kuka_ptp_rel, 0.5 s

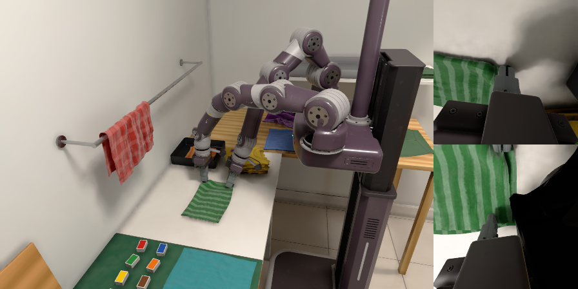R joints -34 34 84 45 84 -10 -57, 407 -3 787, 34 3 -94, 8 -100 0, 33. L joints -24 86 1 56 -5 38 25, 525 -9 786, 0 6 -100, -6 -100 -6, 2. Torso joints 799. Base. Camera 128 1053 1565, 26 -84 -48, -96 -27 -5

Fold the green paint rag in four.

R: PTP_REL {A1 -2.02, A2 -2.64, A3 11.14, A4 -10.02, A5 -3.94, A6 -2.50, A7 5.89}
L: PTP_REL {A1 0.02, A2 0.09, A3 -0.05, A4 -0.12, A5 0.02, A6 0.08, A7 -0.04}
L: GRIP(0.0)
